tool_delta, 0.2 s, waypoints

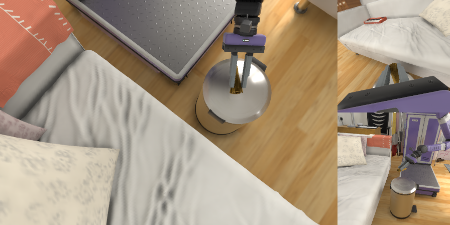R 199 782 247, -4 57 -82, -100 0 4, 24. Camera 1306, -1 98 20, 100 1 0

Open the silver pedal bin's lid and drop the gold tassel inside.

R471466472500500500490
